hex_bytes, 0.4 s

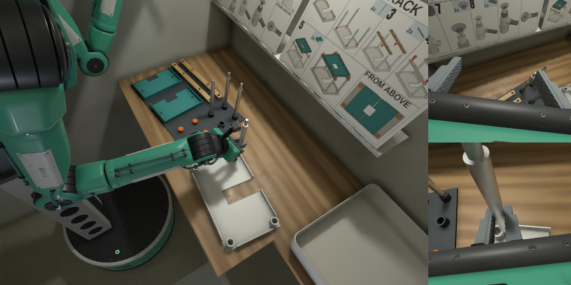R 132 688 460, 64 59 49, 61 0 -79, 14. L -63 377 869, 88 48 3, 0 6 -100, 110. Base. Camera 1610, 5 83 55, 100 -6 0

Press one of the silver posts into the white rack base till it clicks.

734C616F05D67EE9A2FFF802804802800800800000800800800
